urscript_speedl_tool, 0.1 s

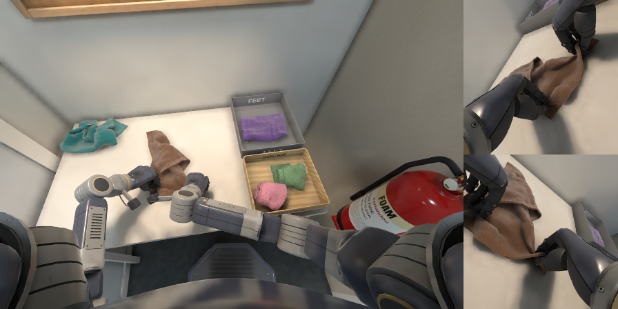R -139 690 268, 0 100 4, 2 -4 100, 0, tips 16 41 125, 21 56 126, 3 52 127, -13 47 121, -27 49 110. L -300 690 286, 2 100 3, -52 4 -85, 2, tips 15 -35 125, 22 -53 126, 4 -51 127, -13 -47 122, -27 -48 109. Base. Head 0 58. Camera 1508, 0 85 53, 100 0 0

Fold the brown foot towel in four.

speedl(in_tool([0.000, 0.000, 0.000, 0.00, 0.00, 0.00]), a=5) # right
rq_move(255) # right
set_thumb([0.000, 0.000, 0.000]) # right
set_index([0.000, 0.000, 0.000]) # right
set_middle([0.000, 0.000, 0.000]) # right
set_ring([0.000, 0.000, 0.000]) # right
set_little([0.000, 0.000, 0.000]) # right
speedl(in_tool([0.000, 0.000, 0.000, 0.00, 0.00, 0.00]), a=5) # left
rq_move(255) # left
set_thumb([0.000, 0.000, 0.000]) # left
set_index([0.000, 0.000, 0.000]) # left
set_middle([0.000, 0.000, 0.000]) # left
set_ring([0.000, 0.000, 0.000]) # left
set_little([0.000, 0.000, 0.000]) # left
set_base([0.000, 0.000, 0.00])
set_head([0.00, 0.00])
